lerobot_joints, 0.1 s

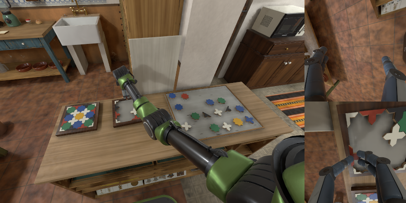R joints -21 55 48 -14 -67 -159, 773 30 869, -2 0 -100, -100 -2 2, 8, tips 0 -12 145, 12 12 147, -12 13 146. L joints 73 -20 119 0 -112 -1, 165 494 648, 14 42 -90, -27 -86 -44, 126, tips 0 75 145, 12 -74 147, -12 -74 146. Torso joints 494. Base. Head -12 47. Camera 110 -10 1500, 67 -14 -73, -21 -98 0
{"right_j1.pos": -21.5, "right_j2.pos": 55.1, "right_j3.pos": 48.2, "right_j4.pos": -13.6, "right_j5.pos": -66.7, "right_j6.pos": -158.7, "right_grip.pos": 6, "right_thumb_x.pos": 0.0, "right_thumb_y.pos": -12.4, "right_thumb_z.pos": 144.7, "right_index_x.pos": 11.5, "right_index_y.pos": 12.1, "right_index_z.pos": 146.7, "right_middle_x.pos": -11.5, "right_middle_y.pos": 12.7, "right_middle_z.pos": 146.4, "left_j1.pos": 72.9, "left_j2.pos": -20.5, "left_j3.pos": 118.6, "left_j4.pos": 0.0, "left_j5.pos": -111.8, "left_j6.pos": -0.6, "left_grip.pos": 100, "left_thumb_x.pos": 0.0, "left_thumb_y.pos": 75.0, "left_thumb_z.pos": 145.1, "left_index_x.pos": 11.5, "left_index_y.pos": -74.1, "left_index_z.pos": 146.8, "left_middle_x.pos": -11.5, "left_middle_y.pos": -73.8, "left_middle_z.pos": 146.5, "t1.pos": 493.9, "forward.pos": 0.0, "left.pos": 0.0, "turn_left.pos": 0.0, "pan.pos": -12.0, "tilt.pos": 47.1}

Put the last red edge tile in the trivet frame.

{"right_j1.pos": -21.1, "right_j2.pos": 54.6, "right_j3.pos": 49.2, "right_j4.pos": -13.1, "right_j5.pos": -67.0, "right_j6.pos": -159.1, "right_grip.pos": 0, "right_thumb_x.pos": 0.0, "right_thumb_y.pos": -6.4, "right_thumb_z.pos": 142.1, "right_index_x.pos": 11.5, "right_index_y.pos": 7.0, "right_index_z.pos": 144.6, "right_middle_x.pos": -11.5, "right_middle_y.pos": 6.7, "right_middle_z.pos": 144.4, "left_j1.pos": 72.6, "left_j2.pos": -21.0, "left_j3.pos": 119.3, "left_j4.pos": -0.1, "left_j5.pos": -111.8, "left_j6.pos": -0.4, "left_grip.pos": 100, "left_thumb_x.pos": 0.0, "left_thumb_y.pos": 75.2, "left_thumb_z.pos": 145.0, "left_index_x.pos": 11.5, "left_index_y.pos": -73.9, "left_index_z.pos": 146.1, "left_middle_x.pos": -11.5, "left_middle_y.pos": -73.9, "left_middle_z.pos": 146.2, "t1.pos": 493.9, "forward.pos": -0.2, "left.pos": 27.7, "turn_left.pos": -0.2, "pan.pos": -12.0, "tilt.pos": 47.1}
